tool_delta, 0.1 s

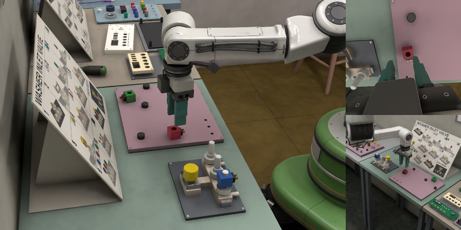R 22 669 1019, 0 100 0, -33 0 94, 41. Base. Camera 744, 1 55 84, 100 -2 0

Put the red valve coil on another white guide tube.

R501512509499500499500 B500500500
